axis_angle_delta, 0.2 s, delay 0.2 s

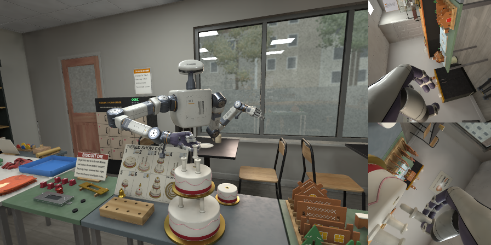R 615 -259 335, 99 7 -10, -8 100 -3, 11, tips 15 32 124, 24 58 125, 7 58 125, -10 42 56, -22 42 51. L 199 547 351, 51 72 -47, -84 53 -10, 29, tips 15 -25 124, 24 -69 125, 7 -69 125, -10 -40 66, -21 -39 60. Base. Camera 1342 -608 588, -91 38 -16, 39 92 -4

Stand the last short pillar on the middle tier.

right position: -0.1 0.0 -0.5; gripper: 0.0; thumb: 0.1 1.4 -0.4; index: -0.1 -0.5 -0.2; middle: -0.1 -0.7 -0.3; ring: 0.0 0.0 0.0; little: 0.0 0.0 0.0
left position: 0.0 0.0 0.0; gripper: 2.9; thumb: 0.0 0.1 0.0; index: 0.0 -0.1 0.0; middle: 0.0 0.0 0.0; ring: 0.0 0.0 -0.1; little: 0.0 0.0 0.0
